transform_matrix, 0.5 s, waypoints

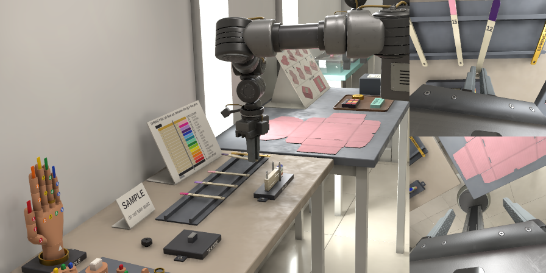R 356 -151 295, 0 0 -100, 0 -100 0, 110. L 510 210 62, 0 0 -100, -1 -100 0, 11. Camera -532 1737 665, 60 -75 -28, -79 -61 -6
right matrix: 1.000 0.000 -0.001 0.356 0.000 -1.000 0.002 -0.151 -0.001 -0.002 -1.000 0.295; gripper: 0.110
left matrix: 1.000 -0.015 -0.001 0.510 -0.015 -1.000 0.001 0.210 -0.001 -0.001 -1.000 0.062; gripper: 0.011

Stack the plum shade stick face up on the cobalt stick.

right matrix: 1.000 -0.001 0.000 0.356 -0.001 -1.000 0.001 -0.151 0.000 -0.001 -1.000 0.296
left matrix: 0.679 -0.734 -0.004 0.442 -0.734 -0.679 -0.003 0.273 0.000 0.005 -1.000 0.092; gripper: 0.000
